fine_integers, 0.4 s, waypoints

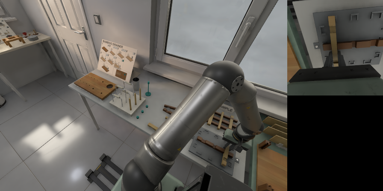R -254 -420 32, 0 0 -100, 100 0 0, 15. Base. Camera -23 82 729, 39 -60 -70, -84 -54 0
-25384,-41996,3190,22264,22159,68,1504,0,0,0

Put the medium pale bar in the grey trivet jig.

-25367,-42015,2386,22269,22153,58,2703,-17,-1,0
